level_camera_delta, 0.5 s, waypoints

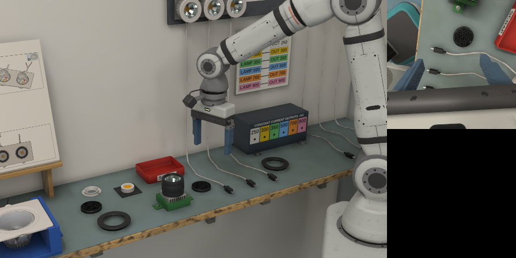R 53 585 1308, 0 100 0, -77 0 63, 90. Camera 724, 0 38 92, 100 0 0

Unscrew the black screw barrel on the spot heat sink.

R411497439500588500500
